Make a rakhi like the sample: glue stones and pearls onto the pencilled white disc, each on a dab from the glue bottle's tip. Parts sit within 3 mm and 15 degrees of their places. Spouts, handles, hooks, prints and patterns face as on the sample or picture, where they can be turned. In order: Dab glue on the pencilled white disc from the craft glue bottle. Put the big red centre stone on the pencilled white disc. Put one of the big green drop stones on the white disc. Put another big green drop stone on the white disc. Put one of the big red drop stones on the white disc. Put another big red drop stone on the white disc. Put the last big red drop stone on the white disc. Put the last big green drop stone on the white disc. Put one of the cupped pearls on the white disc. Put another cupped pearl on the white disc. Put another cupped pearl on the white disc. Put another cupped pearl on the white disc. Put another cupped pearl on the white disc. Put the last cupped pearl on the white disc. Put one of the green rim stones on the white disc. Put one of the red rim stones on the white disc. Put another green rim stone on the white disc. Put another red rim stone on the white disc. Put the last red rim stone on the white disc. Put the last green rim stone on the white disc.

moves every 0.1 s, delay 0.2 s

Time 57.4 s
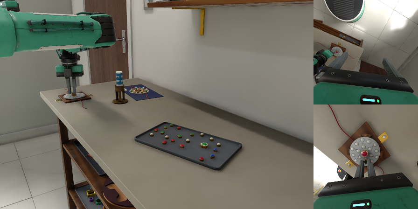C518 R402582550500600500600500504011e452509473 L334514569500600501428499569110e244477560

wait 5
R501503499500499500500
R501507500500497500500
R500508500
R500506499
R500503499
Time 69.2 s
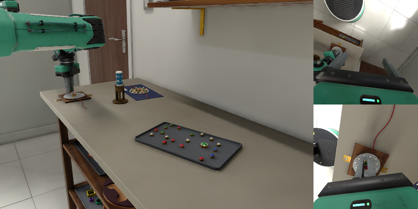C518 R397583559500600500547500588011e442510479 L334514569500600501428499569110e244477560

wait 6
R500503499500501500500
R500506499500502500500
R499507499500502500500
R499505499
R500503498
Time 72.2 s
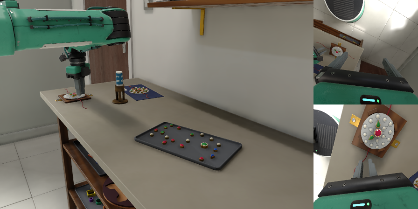C518 R417579536500600501535499594017e466504458 L334514569500600501428499569110e243477560

R539500456499491500500
R538499457500491500500
R538500456500491500500
R538500456500491501500
R539500456499490500500e516497448
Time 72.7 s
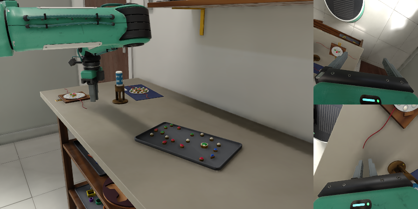C518 R437579513500600501519499598017e481503434 L334514569500600501428499569110e243477560

R539499456499490500500e512494450
R538499456499491500500
R538499456500491500500
R538501456500491500500
R538500457500491500500
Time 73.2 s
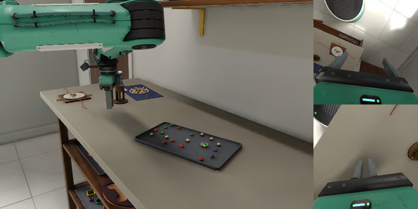C518 R457579490500600501502499600017e489501406 L334514569500600501428499569110e243477560

R538500456499491500500
R538499456499491500500e495499452
R538499457500491500500e493498452
R538499457500491500500
R538500457500491500500
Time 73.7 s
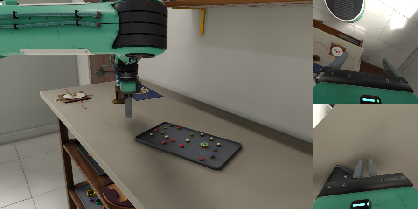C518 R476580467500600500485500599017e488502378 L334514569500600501428499569110e243477560

R538501457500491500500
R537500458500491499500
R535501460499491499500
R530503466499491500500
R521506476500492500500
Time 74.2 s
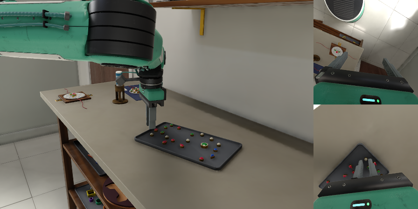C518 R494580447499600501471499596017e481503355 L334514569500600501428499569110e243476560

R511508486500493500500
R504506494500495499500
hold
hold
hold
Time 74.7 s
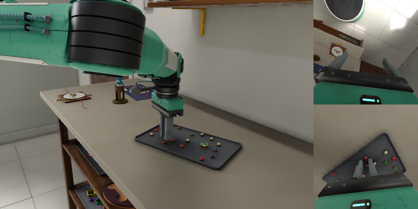C518 R505583433500600500457500590017e478504348 L334514569500600501428499569110e243476560

hold
hold
R499499501
hold
hold
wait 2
